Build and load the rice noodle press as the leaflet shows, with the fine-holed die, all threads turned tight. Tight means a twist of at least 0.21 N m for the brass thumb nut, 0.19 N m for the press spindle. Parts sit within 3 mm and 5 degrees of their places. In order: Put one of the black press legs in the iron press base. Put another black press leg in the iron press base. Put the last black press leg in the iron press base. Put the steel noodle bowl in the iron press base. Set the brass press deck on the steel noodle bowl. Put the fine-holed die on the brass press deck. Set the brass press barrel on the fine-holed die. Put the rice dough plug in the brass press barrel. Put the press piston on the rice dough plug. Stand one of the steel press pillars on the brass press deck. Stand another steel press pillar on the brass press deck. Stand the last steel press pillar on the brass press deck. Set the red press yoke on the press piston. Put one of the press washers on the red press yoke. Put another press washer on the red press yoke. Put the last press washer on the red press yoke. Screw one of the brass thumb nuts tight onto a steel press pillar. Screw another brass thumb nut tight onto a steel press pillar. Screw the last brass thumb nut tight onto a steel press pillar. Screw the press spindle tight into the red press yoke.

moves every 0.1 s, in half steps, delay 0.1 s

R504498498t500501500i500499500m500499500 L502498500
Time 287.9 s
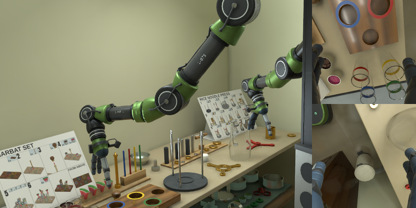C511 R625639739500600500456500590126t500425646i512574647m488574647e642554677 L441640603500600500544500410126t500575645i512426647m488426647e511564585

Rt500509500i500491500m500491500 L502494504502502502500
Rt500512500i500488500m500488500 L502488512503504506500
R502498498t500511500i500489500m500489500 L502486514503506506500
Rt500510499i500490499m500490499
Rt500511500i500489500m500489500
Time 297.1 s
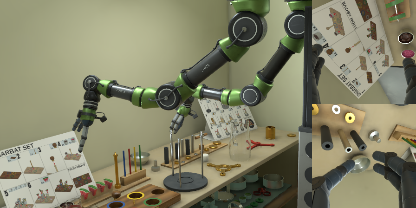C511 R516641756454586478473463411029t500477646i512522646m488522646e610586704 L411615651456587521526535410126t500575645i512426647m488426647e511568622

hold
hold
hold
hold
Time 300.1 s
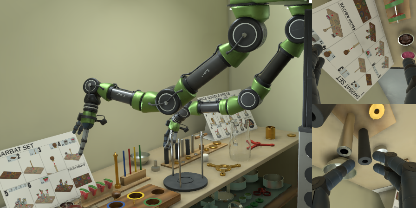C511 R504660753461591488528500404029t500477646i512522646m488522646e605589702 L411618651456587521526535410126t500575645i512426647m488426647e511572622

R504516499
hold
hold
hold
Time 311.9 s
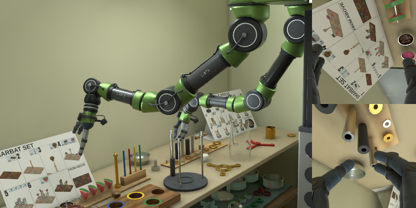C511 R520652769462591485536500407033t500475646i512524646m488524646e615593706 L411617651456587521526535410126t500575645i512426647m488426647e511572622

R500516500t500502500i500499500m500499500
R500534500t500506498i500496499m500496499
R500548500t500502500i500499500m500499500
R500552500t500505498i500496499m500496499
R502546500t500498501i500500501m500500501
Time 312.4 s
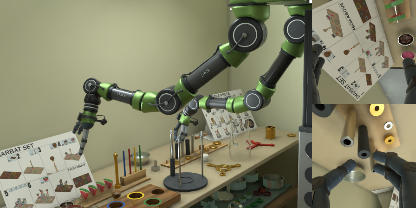C511 R519656769462591485536500407027t500479645i512522646m488522646e614592707 L411617651456587521526535410126t500575645i512426647m488426647e511572622

R504536498
R504522498
hold
hold
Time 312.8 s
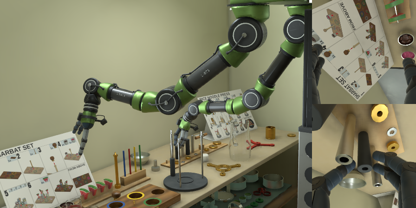C511 R519663769462591485536500407028t500477645i512522647m488522647e613591708 L411617651456587521526535410126t500575645i512426647m488426647e511572622

hold
hold
Rt500505500i500494500m500495500
hold
Rt500505500i500494500m500494500
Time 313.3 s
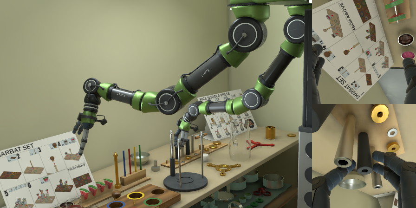C511 R519664769462591485536500407024t500479646i512520647m488520647e613591708 L411618651456587521526535410126t500575645i512426647m488426647e511572622

Rt500505500i500494500m500494500
Rt500505500i500499500m500494500
Rt500500499i500499499m500494500
Rt500502499i500496498m500498499
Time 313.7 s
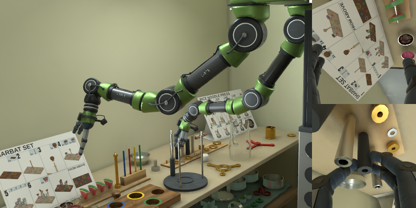C511 R519664769462591485536500407017t500482646i512518648m488514647e613591708 L411617651456587521526535410126t500575645i512426647m488426647e511572622

Rt500506498i500493498m500497498
Rt500509498i500492498m500497498
Ri500493498m500496498
hold
Rt500506497
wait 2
R502484500
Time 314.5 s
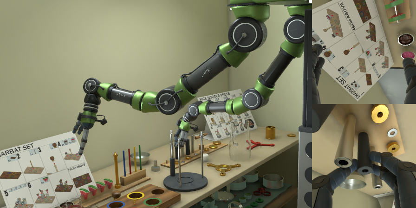C511 R519664769462591485536500407015t500483645i512516647m488514647e613591708 L411617651456587521526535410126t500575645i512426647m488426647e511572622

R502468500
R502444500
R504424498500498500500t500507498i500492498m500495498
R503394492t500508497m500494498
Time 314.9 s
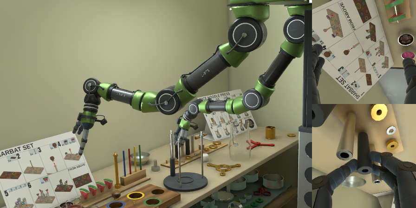C511 R519660769462591485536500407015t500483645i512516647m488514646e613592707 L411618651456587521526535410126t500575645i512426647m488426647e511572622

R504372481500496500500t500509497i500491497
R501352460502494500500i500492497
R502344437502492498500
R500350407502490498500
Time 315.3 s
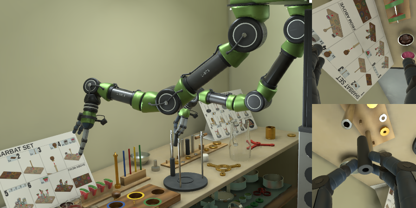C511 R519642767462591485537501407014t500484645i512515647m488514646e615594705 L411617651456587521526535410126t500575645i512426647m488426647e511572622

R499360385499488496500
R499382363499486496500
R497398349499484496500
R497418337501484496500
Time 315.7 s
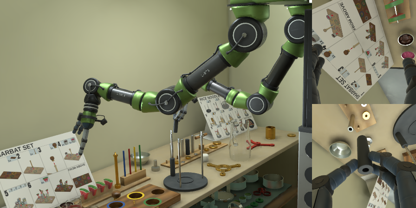C511 R519619750465592484543501410014t500484645i512515647m488514647e616596699 L411617651456587521526535410126t500575645i512426647m488426647e511572622

R496432329501484496500
R497446323501484496500
R497452321499484496500
R497460319499484496500
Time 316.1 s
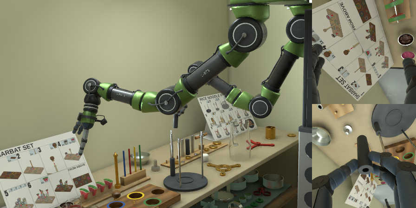C511 R518607723468593483550502414014t500484645i512515647m488514647e615598690 L411618651456587521526535410126t500575645i512426647m488426647e511572622

R497464321499484496500
R497466323501484496500
R498468329501484496500
R498474345501484496500
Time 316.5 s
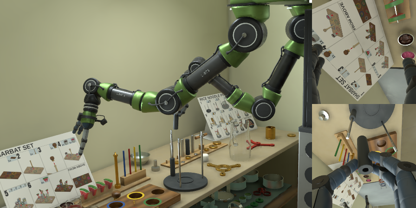C511 R517601694472594481558501418014t500484645i512515647m488514647e614598681 L411618651456587521526535410126t500575645i512426647m488426647e511572622

R499484369499486496500
R500500409500488498500
R501514445
R503518475
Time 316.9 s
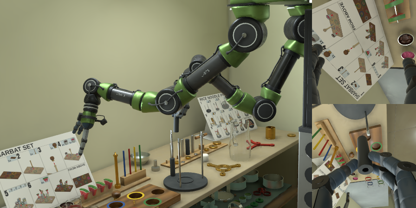C511 R516598671475595480564500423014t500484645i512515647m488514647e611597673 L411618651456587521526535410126t500575645i512426647m488426647e511572622

Rm500493497
hold
hold
hold
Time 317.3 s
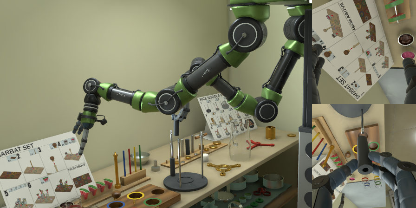C511 R516601668476595479565500424014t500484645i512515647m488514646e612597672 L411617651456587521526535410126t500575645i512426647m488426647e511572622

R504498501500498498500
R504502503499498496500
R507504507499500492500
R509506509499500490500
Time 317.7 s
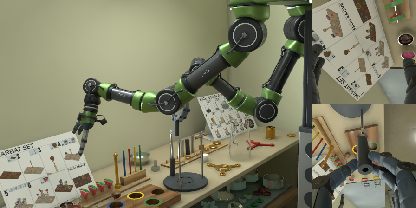C511 R516601668477595479566500425014t500484645i512515647m488514646e612597672 L411618651456587521526535410126t500575645i512426647m488426647e511572622

R509506509501500490500
R507508505501500492500
R506508503
R506510501
